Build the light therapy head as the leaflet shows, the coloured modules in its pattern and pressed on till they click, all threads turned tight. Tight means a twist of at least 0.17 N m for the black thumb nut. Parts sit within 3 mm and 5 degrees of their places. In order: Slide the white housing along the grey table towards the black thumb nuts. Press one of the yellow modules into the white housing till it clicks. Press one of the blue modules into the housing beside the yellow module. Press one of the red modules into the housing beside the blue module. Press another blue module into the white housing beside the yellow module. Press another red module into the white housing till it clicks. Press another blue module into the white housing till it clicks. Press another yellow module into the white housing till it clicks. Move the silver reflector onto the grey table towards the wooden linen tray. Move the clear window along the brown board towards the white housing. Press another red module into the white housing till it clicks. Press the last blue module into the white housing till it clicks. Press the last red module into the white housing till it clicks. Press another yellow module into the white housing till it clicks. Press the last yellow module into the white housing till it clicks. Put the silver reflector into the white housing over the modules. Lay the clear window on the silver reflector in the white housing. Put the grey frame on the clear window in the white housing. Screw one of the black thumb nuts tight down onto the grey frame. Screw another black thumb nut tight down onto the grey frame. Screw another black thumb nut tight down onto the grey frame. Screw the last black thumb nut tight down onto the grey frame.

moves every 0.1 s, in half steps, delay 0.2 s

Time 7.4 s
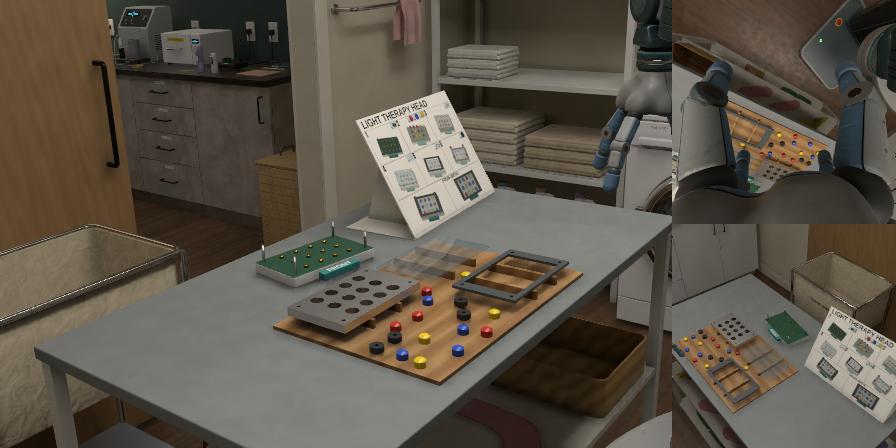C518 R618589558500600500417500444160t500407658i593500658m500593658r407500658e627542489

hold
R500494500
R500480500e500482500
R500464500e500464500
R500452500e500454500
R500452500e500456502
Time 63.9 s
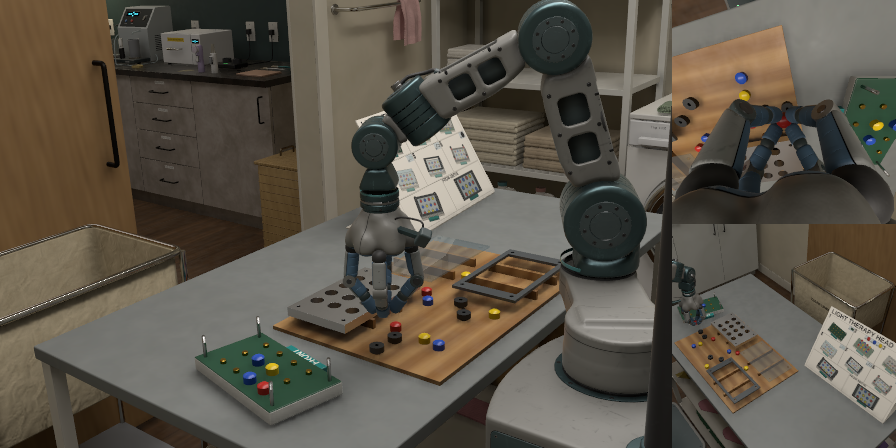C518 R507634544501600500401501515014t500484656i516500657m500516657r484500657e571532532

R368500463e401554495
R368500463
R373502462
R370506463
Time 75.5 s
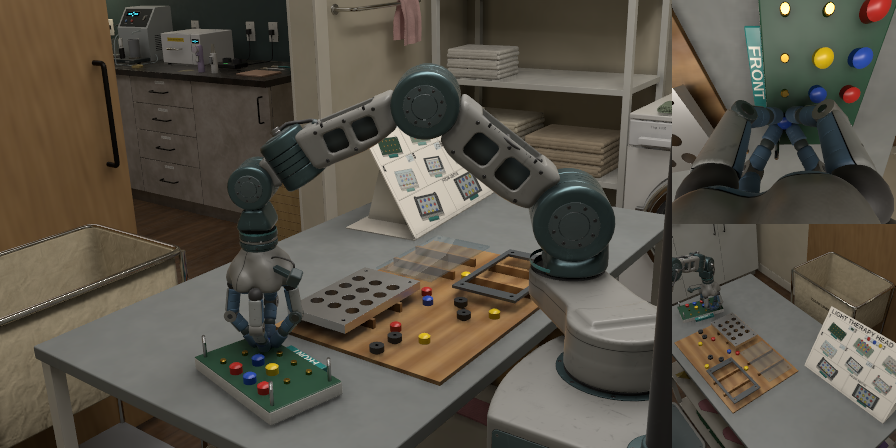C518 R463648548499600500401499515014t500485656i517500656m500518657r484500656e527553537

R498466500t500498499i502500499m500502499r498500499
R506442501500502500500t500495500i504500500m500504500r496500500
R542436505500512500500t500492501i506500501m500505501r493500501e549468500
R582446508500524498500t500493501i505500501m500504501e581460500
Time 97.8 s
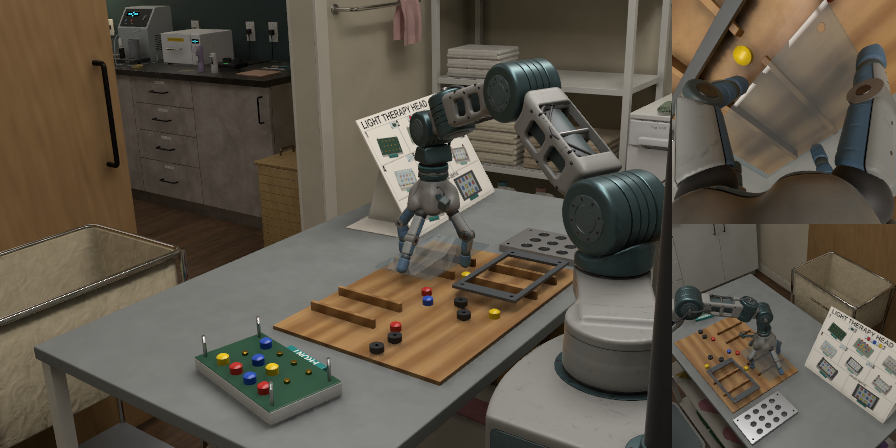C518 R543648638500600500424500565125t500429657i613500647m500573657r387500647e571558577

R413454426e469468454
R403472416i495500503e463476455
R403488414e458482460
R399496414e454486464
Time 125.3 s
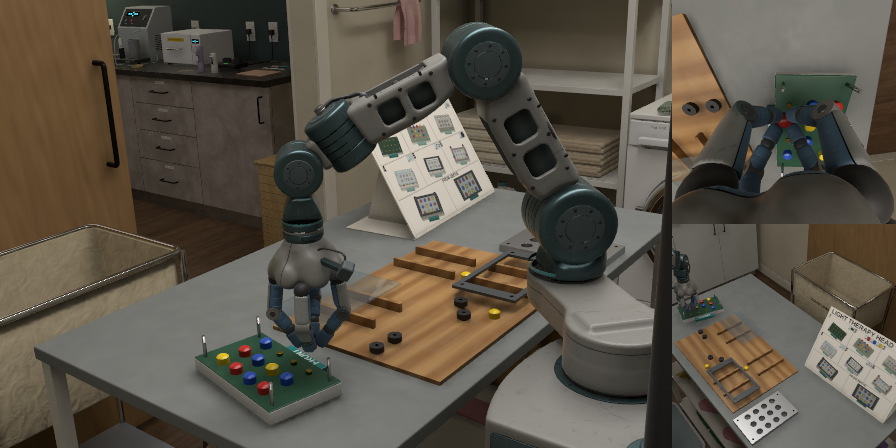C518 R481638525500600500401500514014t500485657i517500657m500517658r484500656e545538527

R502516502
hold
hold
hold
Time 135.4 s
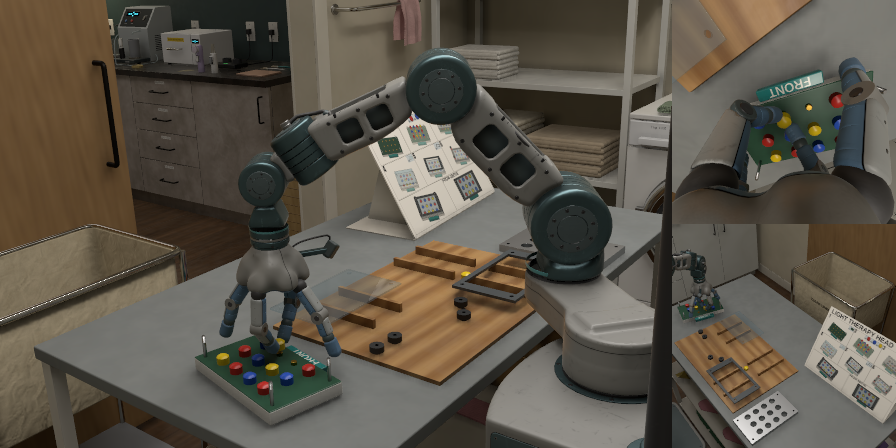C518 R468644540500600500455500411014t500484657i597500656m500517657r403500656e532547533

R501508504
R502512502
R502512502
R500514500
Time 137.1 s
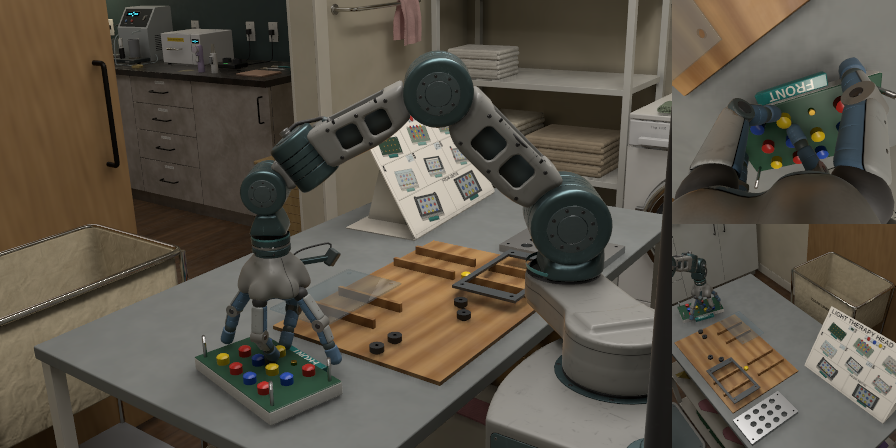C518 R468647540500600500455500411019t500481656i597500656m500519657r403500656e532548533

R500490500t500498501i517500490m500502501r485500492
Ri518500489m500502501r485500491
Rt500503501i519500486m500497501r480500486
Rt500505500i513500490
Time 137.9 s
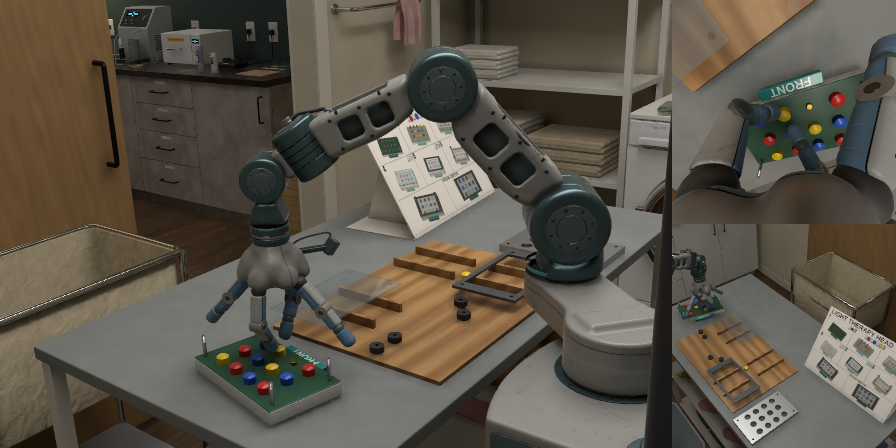C518 R468643540500600500455500411019t500481658i623500639m500519658r377500639e533546533

Rt500505500m500495500
Rt500505500m500495500
Rt500505500m500495500
Rt500506500m500495500
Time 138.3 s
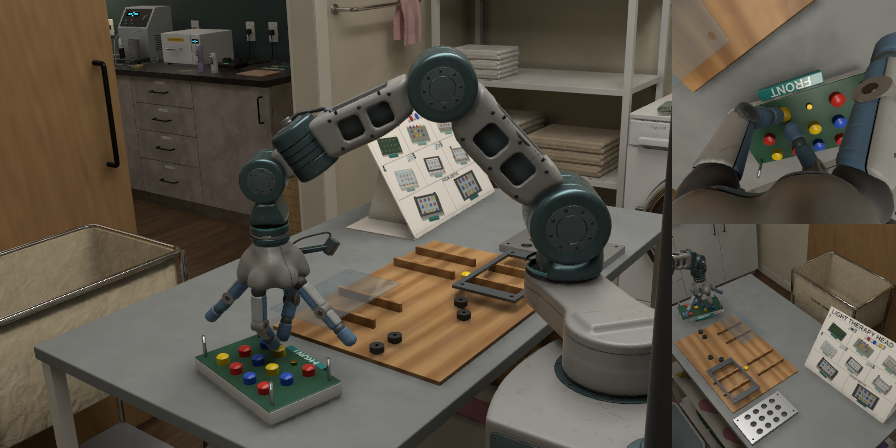C518 R468643540500600500455500411008t500487658i624500638m500514658r376500638e533546533

R500502500t500503500
R500506500t500505497i499500501m500493496r501500500
R500512500t500506497i494500505m500491496r505500504
R500518500t500504498i494500505m500493497r507500506
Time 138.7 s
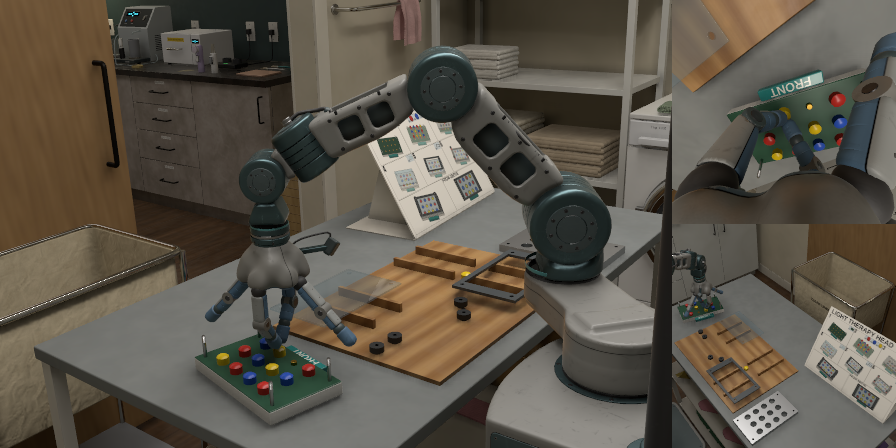C518 R468643540500600500455500411000t500493658i624500638m500509658r376500638e533546533

R500520498i494500505r506500505
Rt500506497i495500504m500491495r505500504
Ri495500503r504500503
Ri497500502
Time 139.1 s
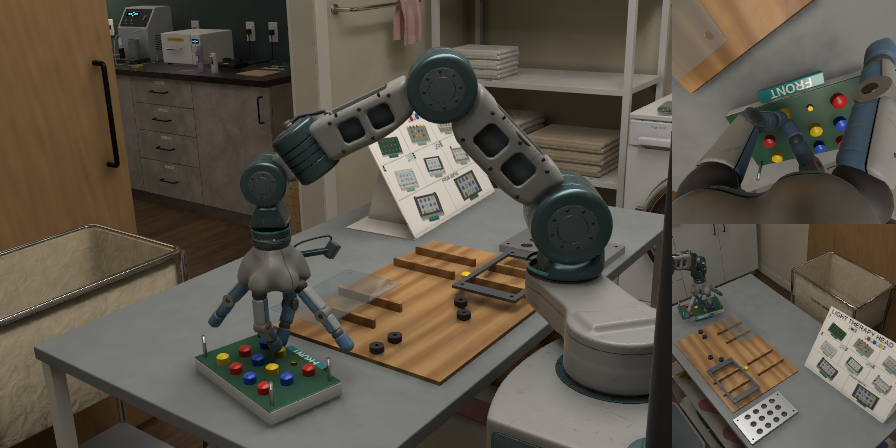C518 R468644540499600500455500411000t500493657i618500643m500508658r382500643e532546533

hold
hold
R500504500
R500486500
R504460503498504500500t500499498i503500498m500497497r497500498
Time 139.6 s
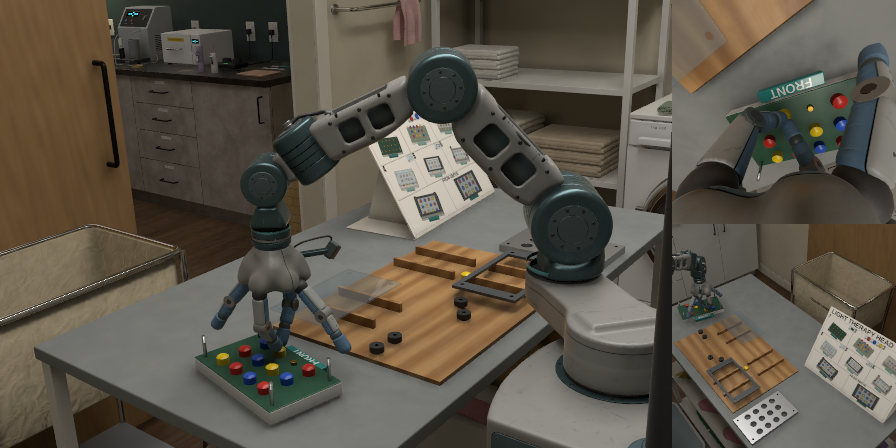C518 R469644541499600500455500411000t500494657i614500646m500509658r386500646e532546533

R514440513500506500500t500488501i507500495m500509500r493500495
R547450543500508500500t500484500i509500493m500517500r491500492e556480516
R581470573500508500500t500484501i507500494m500517501
R602486591498508500500
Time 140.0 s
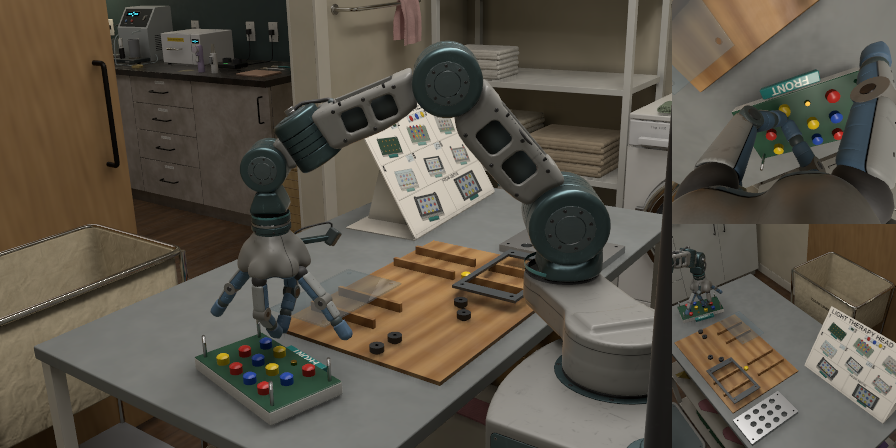C518 R470637541500600500453500412000t500490657i617500644m500509657r383500644e536544533

R604496591498508500500
R602502591500508498500
R602500593500508498500
R602498593500508498500
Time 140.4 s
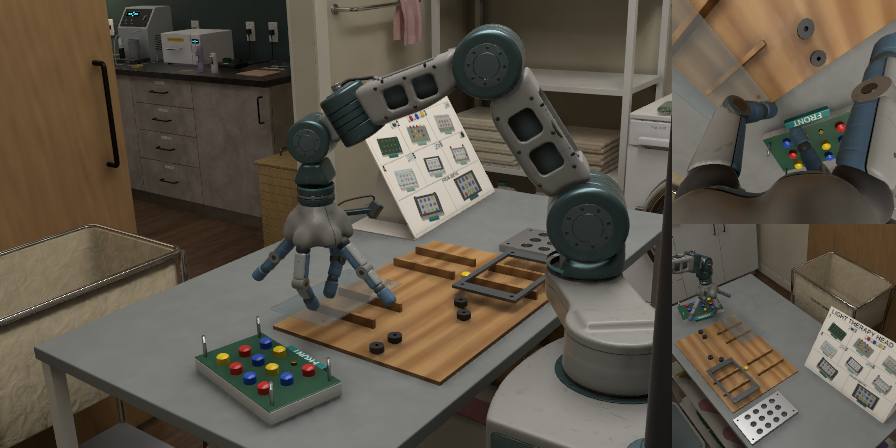C518 R488633558499600500448499415032t500475658i624500638m500526658r376500639e552539539

R602500593500508498500
R604500591500508500500
R604500591500508500500
R604500591500508498500e552508525
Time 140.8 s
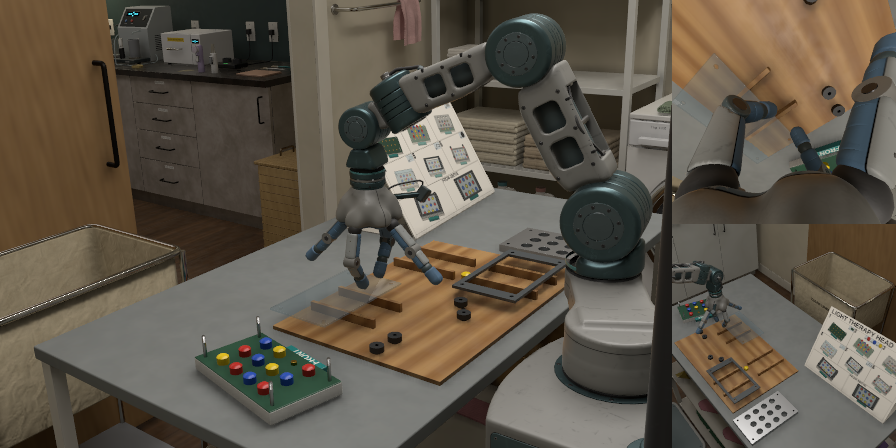C518 R510633578500600500443500418033t500474658i624500638m500526658r376500638e566537544

R602500593500508498500
R602502593502508500500
R598502590502508500500
R590504580502508498500
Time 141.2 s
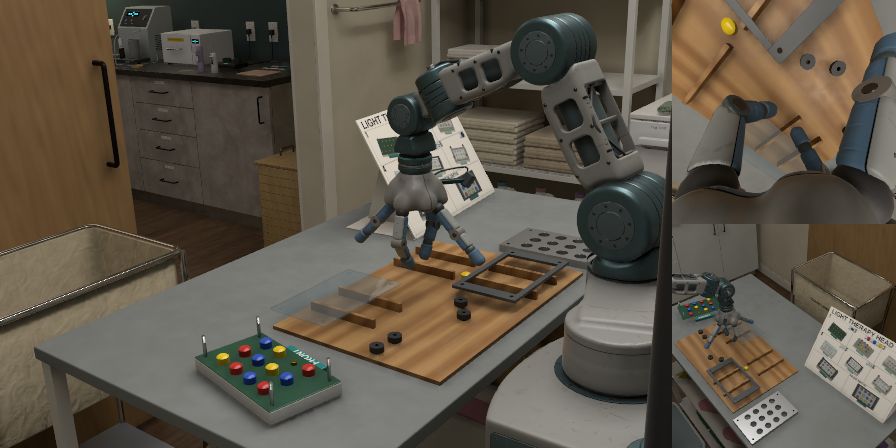C518 R532633597500600499439499421033t500474658i624500638m500526658r376500638e577538550

R576508568500508498500
R553516548
R533520530
R516514515502502500500
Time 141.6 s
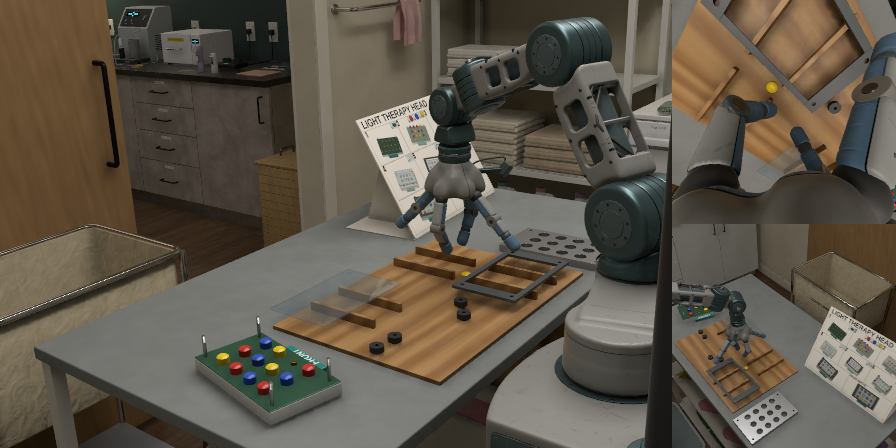C518 R551634614500600499435499424033t500474658i624500638m500526658r376500638e584541557

R505506505
hold
hold
hold
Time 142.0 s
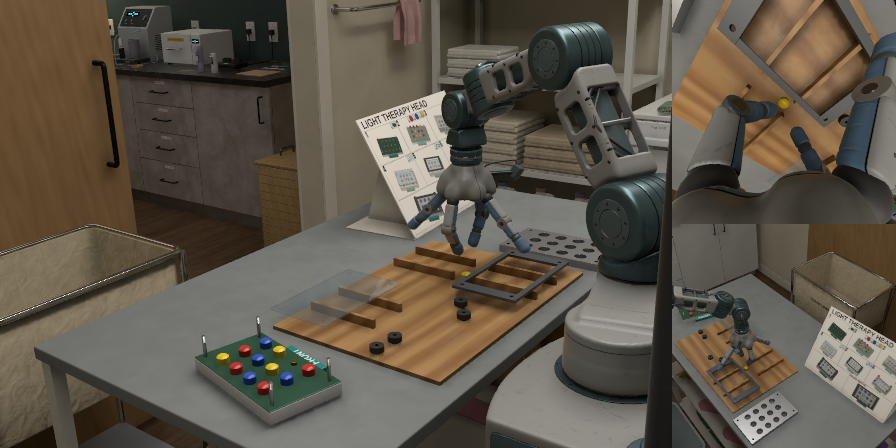C518 R556637618500600500433499425033t500474658i624500638m500526658r376500638e585543559

R500528500
R500556500
R500562500
R500552500
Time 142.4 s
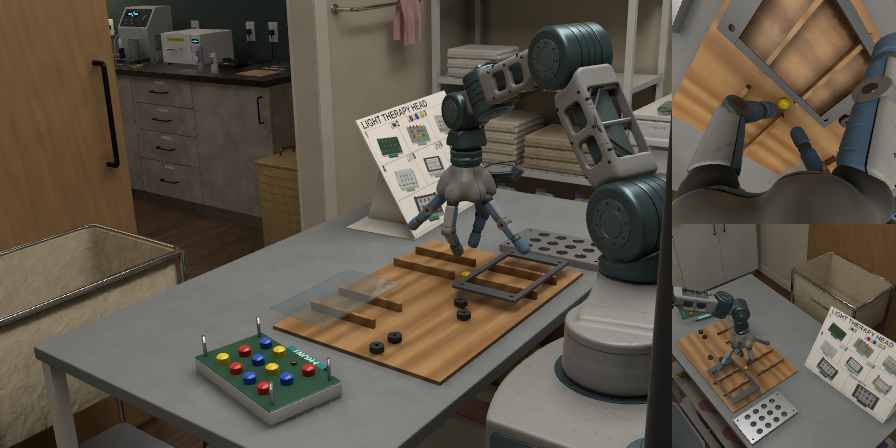C518 R556639618500600500433500425033t500474658i624500638m500526658r376500638e585543560

R500536500
R500524500t500506500m500494500
R500512500
Rt500506500m500494500
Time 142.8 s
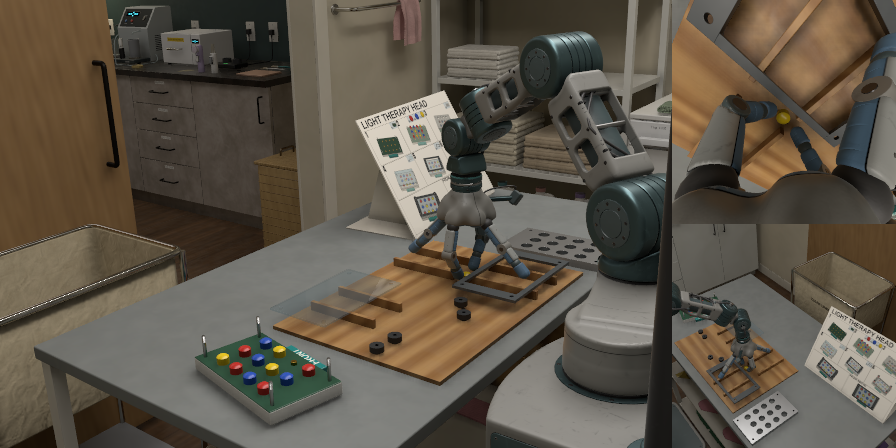C518 R556650618500600499433500425033t500474658i624500638m500526658r376500638e583547564

Rt500506500m500494500
Rt500506500m500494500
Rt500506500m500494500
Rt500504498m500494497
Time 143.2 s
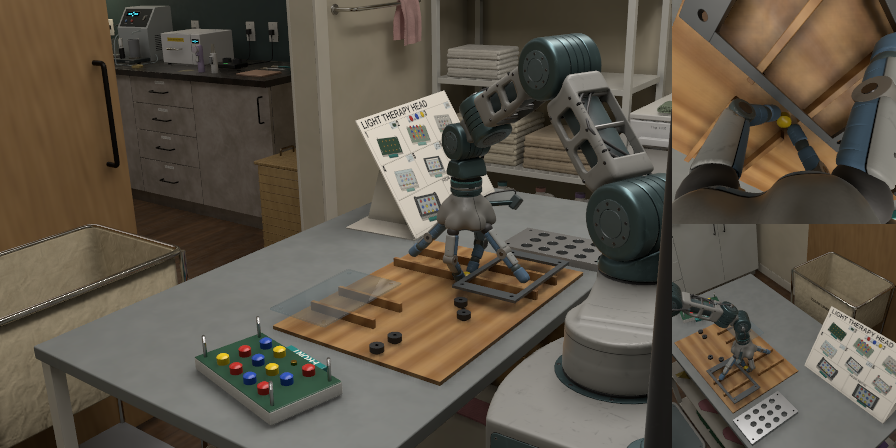C518 R556652618500600500433500425019t500482658i624500638m500520658r376500638e582547564

Rt500509494i497500503m500485491r503500503
Rt500514491i493500506m500477486r506500506
Rt500515491i493500506m500477486r507500506
R500494500i493500505m500477487r508500506
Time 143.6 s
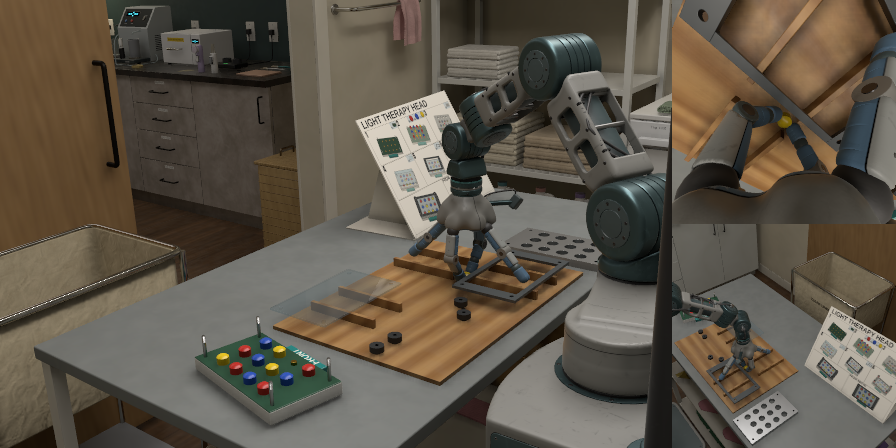C518 R556652618500600500433500425015t500484658i623500639m500518658r377500639e582547564

R500470500500506500500i493500505r507500506
R493444493500514500500t500514493i493500505r507500505e510482475
R467430466500518500500i493500505r507500505e503472458
R438432435500518500500i493500505e491464446
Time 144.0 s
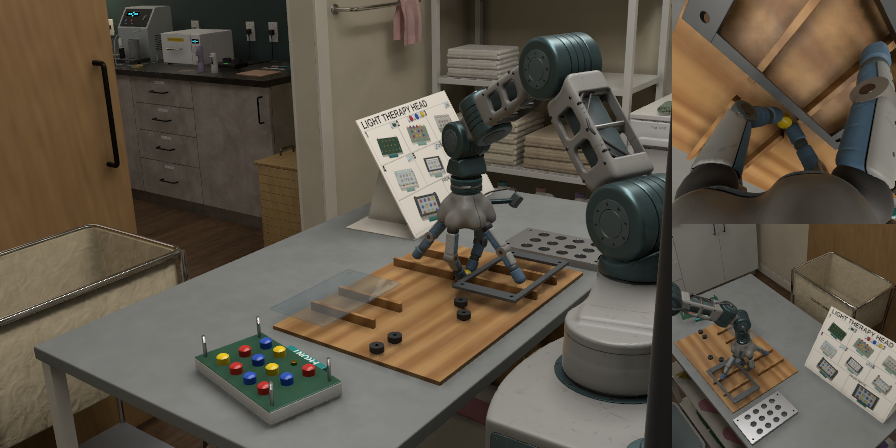C518 R556650618500600500432500426014t500485657i615500646m500517658r386500646e583546563

R415448414500518500500i493500504r504500503e479466444
R409468405498518500500i494500503e474474451
R409484403498518500500e469480458
R408492401498518500500i495500503r498500499e466486464
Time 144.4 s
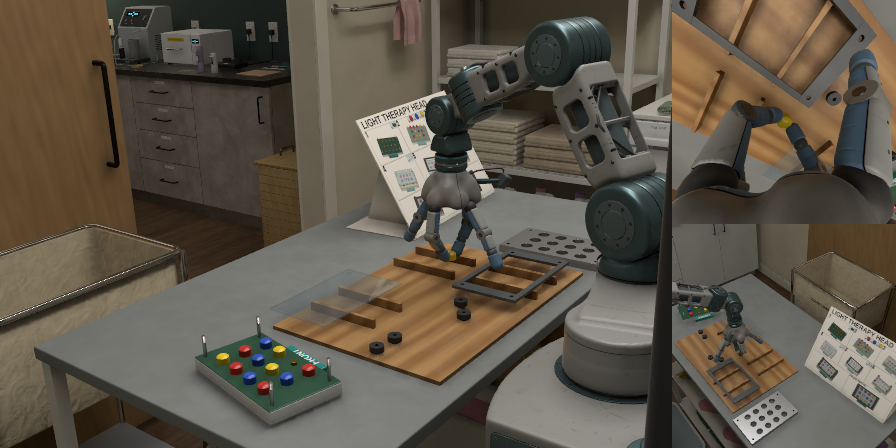C518 R545636607500600501423500436014t500485657i606500652m500517657r392500651e582539553

R406496400498516500500i494500503m500477486e463492469
R408500401498516500500
R407500403498518500500
R408500401498518500500
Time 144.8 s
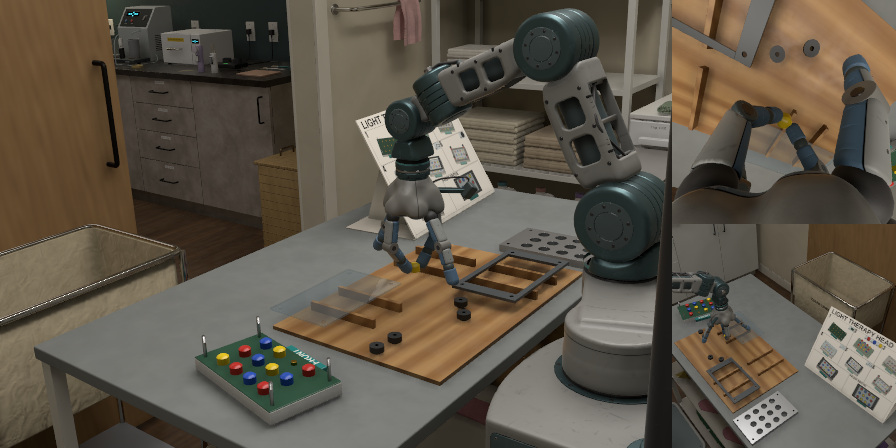C518 R525634586500600500415500447014t500485657i600500655m500517657r392500651e575536545

R408500401500518500500
R409500403500518502500
R407500403500516502500
R407500403498516500500
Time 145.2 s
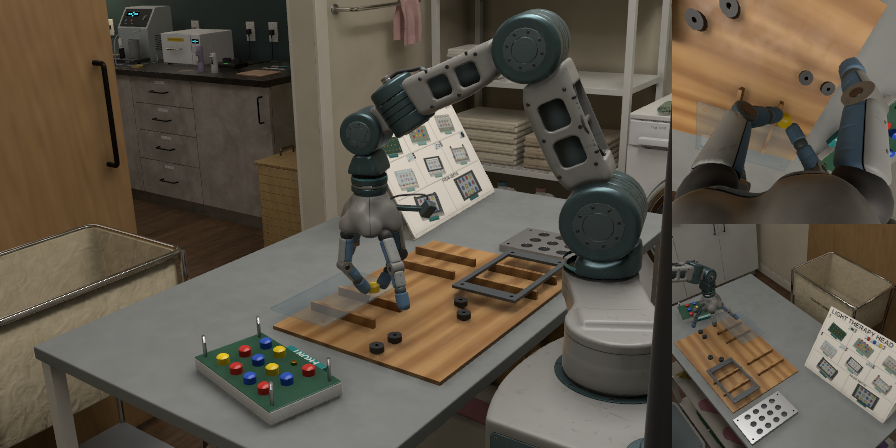C518 R506634565501600500409501459014t500484657i597500656m500517657r392500651e564536539

R408500401498518500500
R411504405500518502500e432520472
R426520422500518502500
R449538444500516502500
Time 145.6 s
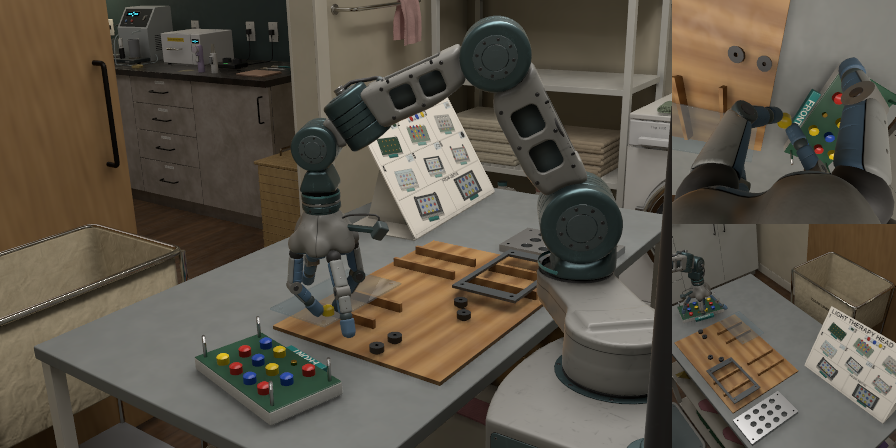C518 R486634545501600500404501471014t500484657i597500656m500517657r392500651e550537534

R471548471500510502500
R492544490
R502526502
hold
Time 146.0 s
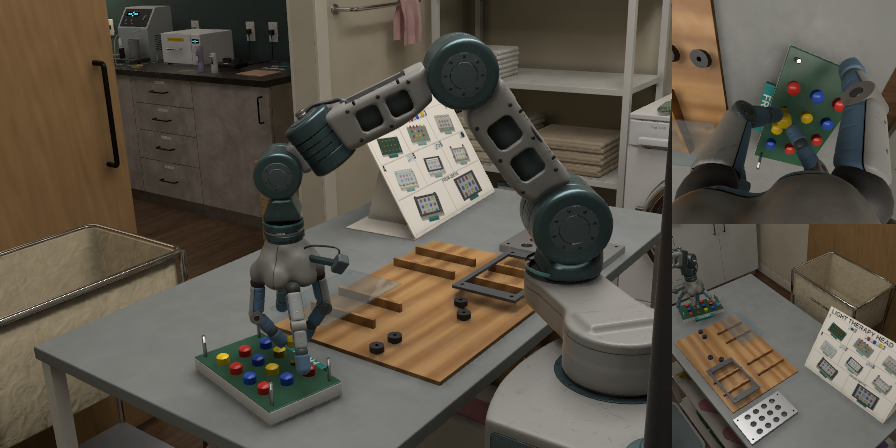C518 R474641532500600501402500482014t500484657i597500656m500517657r392500651e538542529

hold
R500500500
hold
R500502500
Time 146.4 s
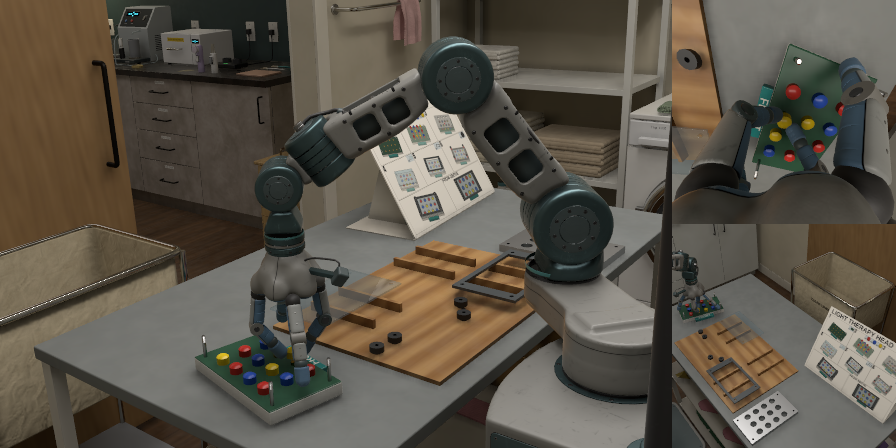C518 R474644532500600500402500482014t500484657i597500656m500517657r392500651e537543529

R502506502
R504510503
R502512502
R500514500
R500516500
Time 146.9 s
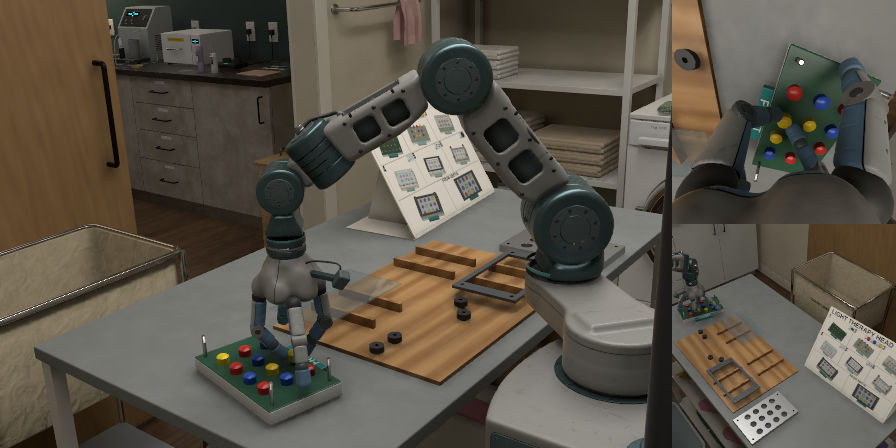C518 R475645532500600500402500482014t500484657i597500656m500517657r392500651e537543530

R500518500
R500524500
R500524500
R500520500
